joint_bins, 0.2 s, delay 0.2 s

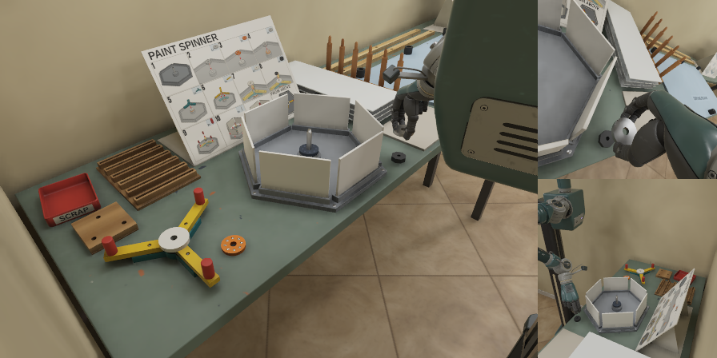R joints 56 102 -113 131 6 -58 124, 260 -431 79, 0 2 -100, 62 -78 -1, 38, tips 16 20 124, 24 72 126, 7 73 125, -10 43 56, -22 41 51. Torso joints 858. Base. Camera 59 377 529, 48 -64 -60, -82 -57 -5

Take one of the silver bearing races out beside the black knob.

128 128 128 128 128 128 128 61 128 128 128 128 128 128 128 128 128 128 128 128 128 128 128 128 128 128 128
